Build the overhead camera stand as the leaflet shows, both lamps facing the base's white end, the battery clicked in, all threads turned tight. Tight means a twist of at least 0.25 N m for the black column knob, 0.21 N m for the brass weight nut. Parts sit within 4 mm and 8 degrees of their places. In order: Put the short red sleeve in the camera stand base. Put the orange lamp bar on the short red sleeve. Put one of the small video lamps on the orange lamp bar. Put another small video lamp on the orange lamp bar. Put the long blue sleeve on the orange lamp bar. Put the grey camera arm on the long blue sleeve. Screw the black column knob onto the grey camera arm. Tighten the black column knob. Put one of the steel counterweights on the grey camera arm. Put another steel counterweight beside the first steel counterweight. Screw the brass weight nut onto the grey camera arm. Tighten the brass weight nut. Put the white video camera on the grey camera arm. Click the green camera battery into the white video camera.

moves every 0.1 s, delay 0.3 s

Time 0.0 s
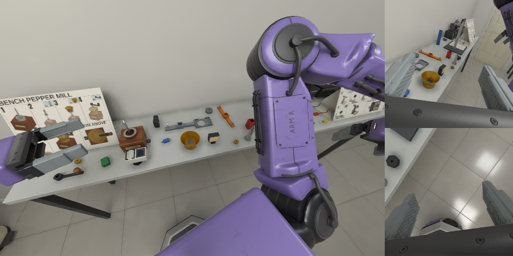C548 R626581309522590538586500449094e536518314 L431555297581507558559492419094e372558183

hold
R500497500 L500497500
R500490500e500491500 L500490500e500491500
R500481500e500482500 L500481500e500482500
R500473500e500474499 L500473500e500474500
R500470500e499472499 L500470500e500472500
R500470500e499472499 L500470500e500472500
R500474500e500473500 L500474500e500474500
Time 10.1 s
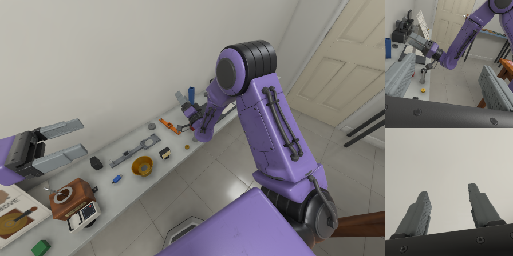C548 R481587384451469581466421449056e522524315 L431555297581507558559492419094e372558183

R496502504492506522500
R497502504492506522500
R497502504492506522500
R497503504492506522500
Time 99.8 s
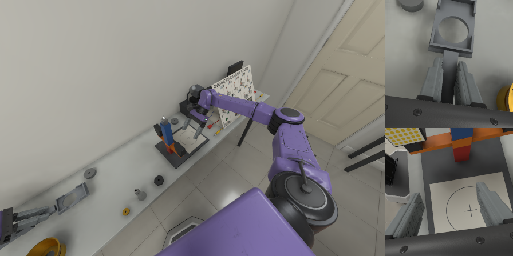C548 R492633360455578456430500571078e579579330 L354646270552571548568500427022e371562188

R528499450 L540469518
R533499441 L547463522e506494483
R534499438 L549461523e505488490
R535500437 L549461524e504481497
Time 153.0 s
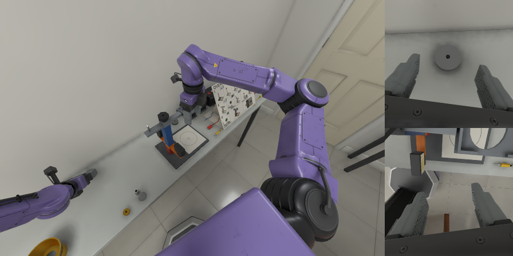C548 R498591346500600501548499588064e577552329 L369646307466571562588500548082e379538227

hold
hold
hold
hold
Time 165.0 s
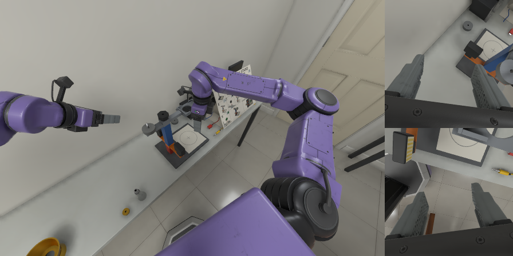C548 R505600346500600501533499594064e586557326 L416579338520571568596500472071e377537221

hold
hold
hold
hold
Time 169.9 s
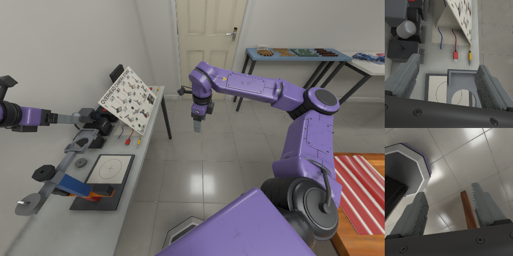C548 R505600346500600501533499594064e586557326 L377580334508576564599500489082e374542214

L474563492494488500500
L480566494494489500500
L482567494495489500500
L482567494495489500500
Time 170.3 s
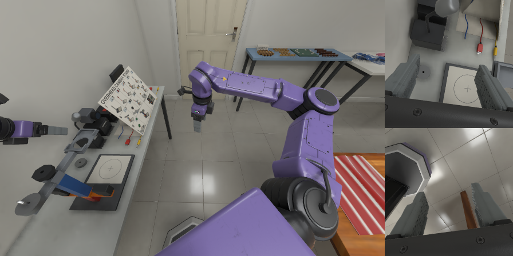C548 R505600346500600501533499594064e586557326 L360595329499581558600499504082e372546214

L482567494495489499500
L482566494494489499500
L484564494495490499500
L487553495496491500500
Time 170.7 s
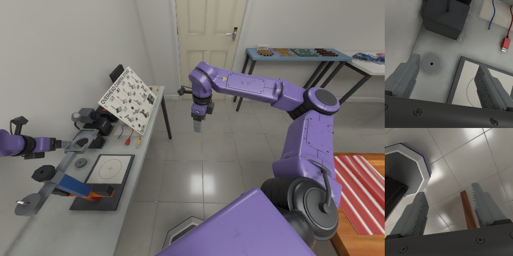C548 R505600346500600501533499594064e586557326 L353617327492585552599499517082e371552218

L490540496497493500500
L494523497
hold
hold
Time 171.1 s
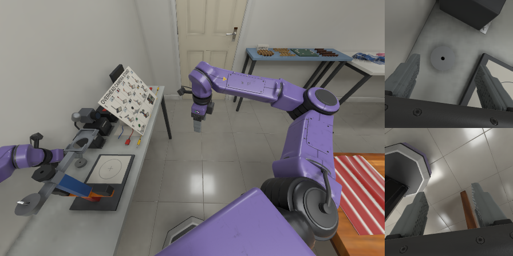C548 R505600346500600501533499594064e586557326 L348639325487588545596499529082e371558224

L500500500
hold
hold
hold
L499508503
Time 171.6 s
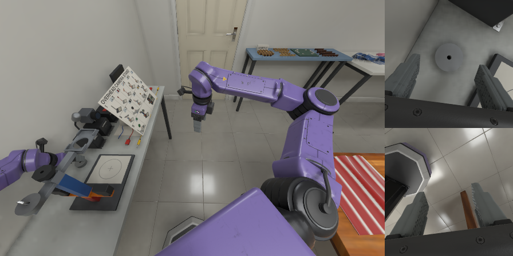C548 R505600346500600501533499594064e586557326 L346645324485589543595500532082e372561226

L499517507
L498526510
L497529513
L497526511
L498520509
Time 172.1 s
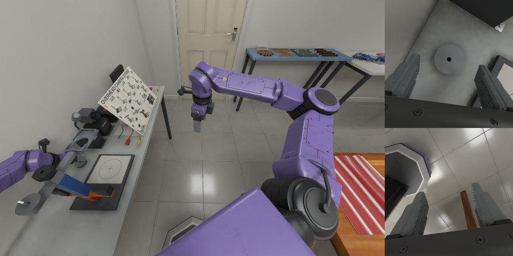C548 R505600346500600501533499594064e585557326 L346649326485589543595500532082e372562228

L499511505
hold
L499501501
L500500501500500500460
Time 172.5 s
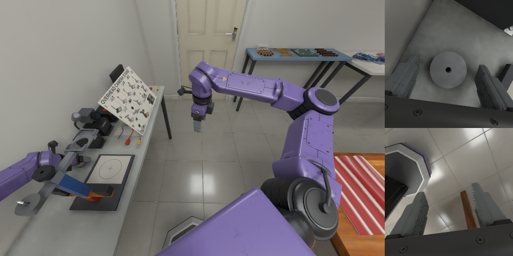C548 R505600346500600501533499594064e586557326 L345657329486589543595500532082e374568234

L500500500500500500460
L500500500500500500460
L500500500500500500460
L500500500500500500490
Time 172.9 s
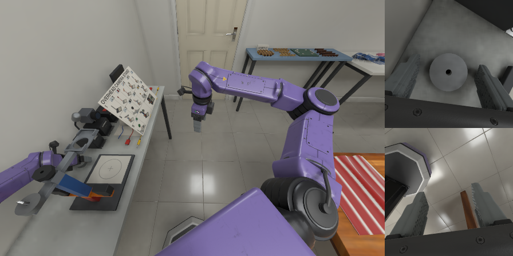C548 R505600346500600501533499594064e586557326 L345658330486589543595500532067e374569235

L500500500500500500490
L500500500500500500490
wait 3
L500499500
L500495500
L500488500
L500478500
L500472500
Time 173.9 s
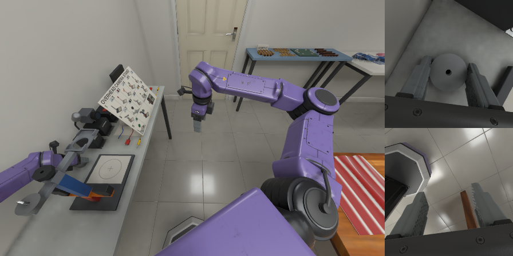C548 R505600346500600501533499594064e586557326 L345658330486589543595500532051e374569235

L500472500
L500478500
L500486500
hold
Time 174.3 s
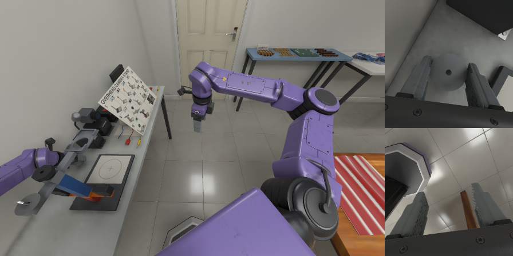C548 R505600346500600501533499594064e586557326 L345651330486589543595500532051e374566234

hold
hold
L503490496500497500500
L507479492500494500500
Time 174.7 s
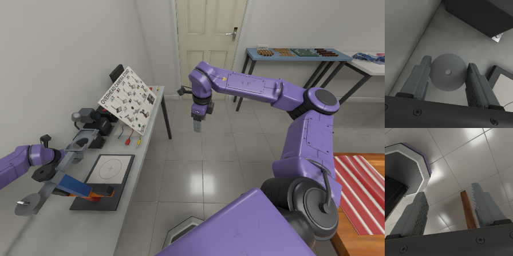C548 R505600346500600501533499594064e586557326 L345647330486589543595500532051e374563232

L512464486500490500500
L516452481500486500500e500461477
L518444478500484500500
L519441477500482500500
L520440476499482500500
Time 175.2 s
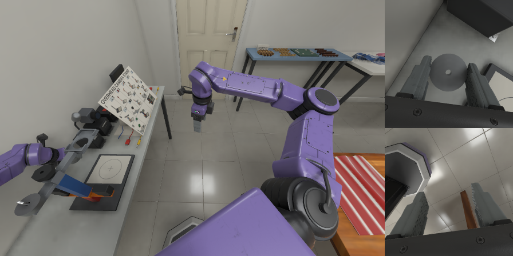C548 R505600346500600501533500594064e586557326 L347641328483589542593500538051e373559229

L520440476499482500500
L520440476499482500500
L520440476500481500500
L520440476500481500500
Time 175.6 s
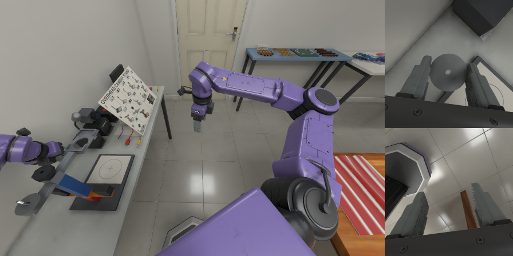C548 R505600346500600501533500594064e586557326 L353622320475589539583500555051e374545220

L520440475499482500500
L522441474499481500500
L525443471499480500500
L529448467500479500500
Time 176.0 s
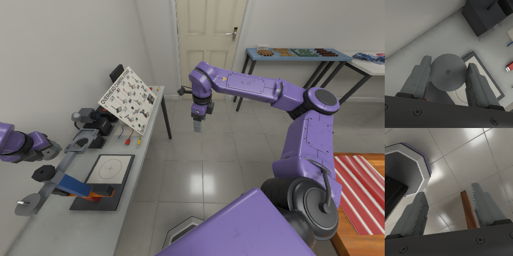C548 R505600346500600501533500594064e586557326 L359602312467589532570500572051e377535212

L533456462500478500500e515480480
L538467457499478500500e507492480
L542477453499478499500e499502482
L544490451499478499500e493511484
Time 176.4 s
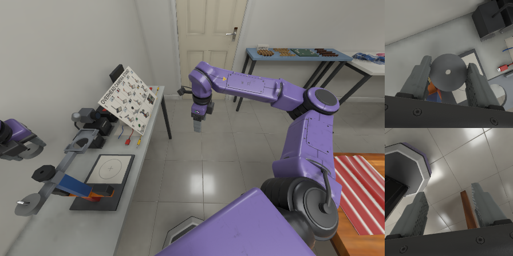C548 R505600346500600501533500594064e586557326 L368583303461589524552500586051e382526206

L544499450499479500500e489516488
L544508450499480500500e487519492
L542512452499481500500e489517495
L536513460499484499500e494510496
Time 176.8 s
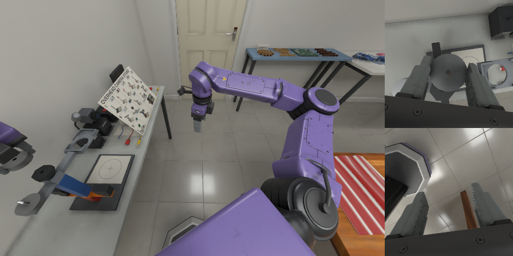C548 R505600346500600501533500594064e586557326 L381573288456589514529499596051e383525199

L527511470499488499500
L517506482
hold
L503500497500499500500
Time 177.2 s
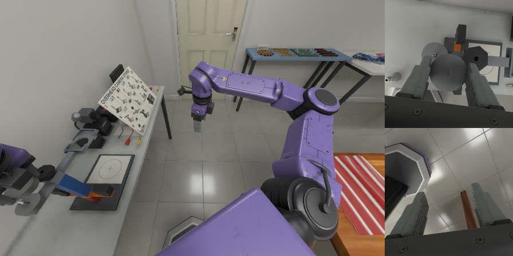C548 R505600346500600501533499594064e586557326 L395577272454589504507499600051e380531197

hold
hold
hold
L492500500
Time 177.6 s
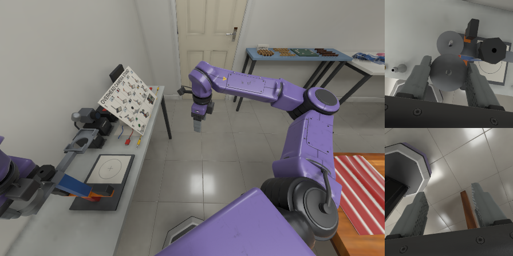C548 R505600346500600501533499594064e586557326 L399578267455589500501500600051e380531196

L483500500
L471501500e492516489
L466502500e491520489
L473507500
L485511500
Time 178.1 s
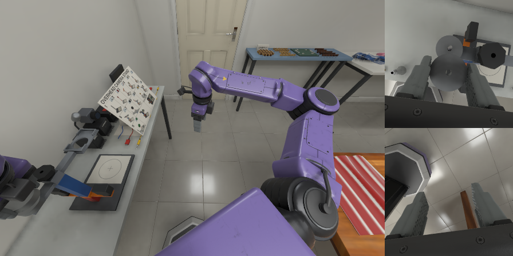C548 R505600346500600501533499594064e585557326 L396579267455589501501500600051e379532195

L495512500
L500511500
hold
hold
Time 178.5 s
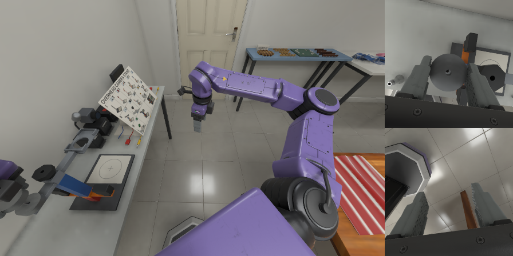C548 R505600346500600501533499594064e586557326 L388581268455589501501500600051e377538192

L500500500
hold
hold
hold
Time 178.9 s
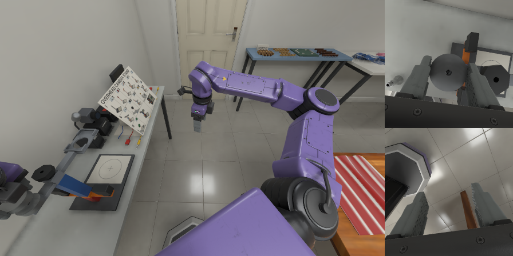C548 R505600346500600501533499594064e586557326 L388584267455589501501500600051e376540192

hold
L500506500
L500512500
L500515499
L501514499
L501509500
